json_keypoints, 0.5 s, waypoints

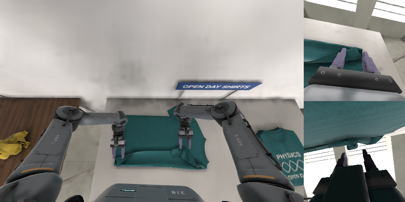R 191 -233 865, -91 -2 -41, 2 -100 1, 50. L 115 231 855, -91 -3 -41, -3 100 -1, 50. Base. Head 2 69. Camera 216 2 1678, 36 1 -93, 3 -100 0
{"right": {"points": [300.9, -230.9, 913.9, 190.5, -198.5, 865.0, 191.9, -268.3, 865.5]}, "left": {"points": [224.5, 234.1, 904.2, 114.3, 265.8, 854.4, 116.1, 195.8, 855.1]}, "base": [0.0, 0.0, 0.000], "head": [0.032, 1.200]}

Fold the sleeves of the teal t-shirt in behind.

{"right": {"points": [354.9, -225.7, 1002.8, 268.7, -192.8, 918.6, 270.2, -262.6, 918.7]}, "left": {"points": [263.1, 235.4, 993.2, 177.6, 268.1, 908.1, 179.1, 198.1, 908.5]}, "base": [0.3, 0.0, 0.000]}
